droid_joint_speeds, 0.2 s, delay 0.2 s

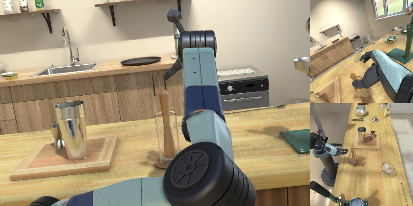R joints 26 68 121 99 -55 46 61, 333 405 283, -55 66 -51, 74 67 7, 71, tips 15 4 124, 24 90 125, 6 90 125, -10 40 66, -21 39 60. Camera 288 -679 469, -3 97 -24, 99 0 -11

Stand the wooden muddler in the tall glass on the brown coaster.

done
